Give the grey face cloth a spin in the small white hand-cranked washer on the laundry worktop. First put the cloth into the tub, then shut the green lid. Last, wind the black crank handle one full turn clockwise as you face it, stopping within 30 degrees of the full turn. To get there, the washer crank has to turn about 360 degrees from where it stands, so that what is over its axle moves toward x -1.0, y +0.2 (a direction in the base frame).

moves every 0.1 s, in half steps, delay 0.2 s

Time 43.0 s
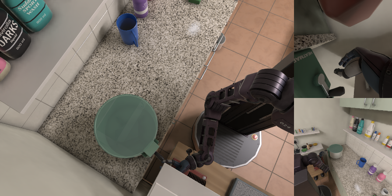C573 R501755246410466525466524409022t523518605i518549605m504556605r490556602l477561592e566746318

Rt512497497m500514500r500517499l500513496
Rt510499498m500514499r499517498l499509497
Rt510500497m500513498r499514498l499507497
Rt512501496m500511497
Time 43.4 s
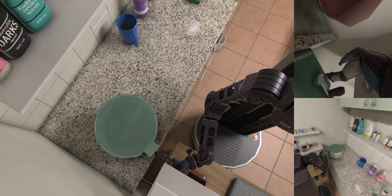C573 R501755246410466525466524409051t539499602i518549605m504576608r490579604l478580589e566746318

Rt512501495m500507498r500503499l499503499
Rt512501495
Rt512502494l500502499
Rt511502494l500502499
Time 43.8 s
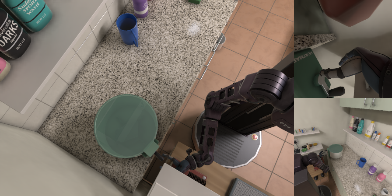C573 R501755246410466525466524409057t551499598i518549605m503588606r489590603l477585587e566746318

Rt511503493
Rt510503493
Rt510503493
Rt510503493
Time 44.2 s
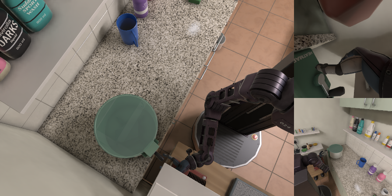C573 R501755246410466525466524409055t567502589i518549605m503589605r490590602l477587586e566746318

Rt509503492
Rt509503491
Rt508504491
R498494503499502502500t508504491
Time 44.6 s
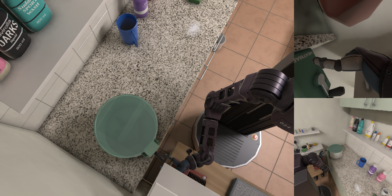C573 R501755246410466525466524409052t578505581i518549605m503589605r490590602l476588586e566746318

R492484507t507504490
R487476508500504503500t507504490
R487474508t507505489
R487472508500504503500t507506487
